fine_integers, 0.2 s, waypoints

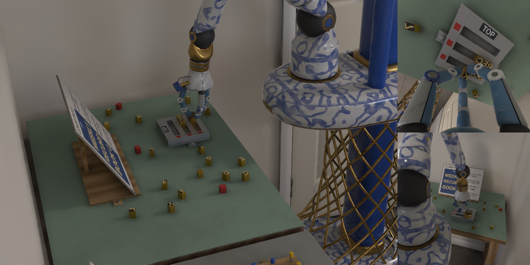R 414 -81 64, 13 -2 -99, -1 -100 2, 13, tips 0 -12 145, 15 6 146, -14 6 146. Base. Camera 915 1582 990, -25 -83 -50, -95 32 -5
41437,-8104,6420,31137,-73,1986,1312,0,-1221,14509,1527,602,14615,-1394,568,14646,0,0,0

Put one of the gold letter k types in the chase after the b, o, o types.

41522,-8307,5800,31105,-9,2030,0,0,-1254,14551,982,542,14431,-842,504,14453,31,-27,5
